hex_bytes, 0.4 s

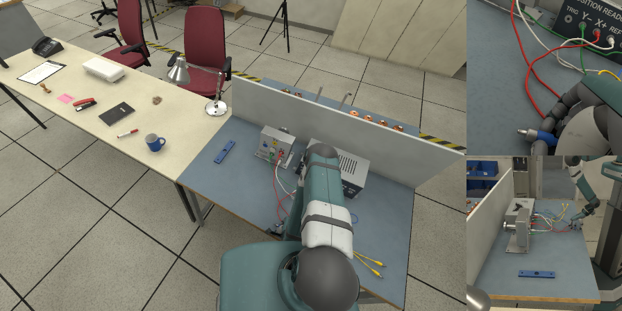R 221 1013 321, -24 95 20, 63 0 78, 4, tips 17 30 106, 19 54 107, 7 43 69. Base. Camera 1010, 0 81 59, 100 0 0

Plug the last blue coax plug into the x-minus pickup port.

81780C8016F9A48A1BF9B800800800800800800800800800800800800
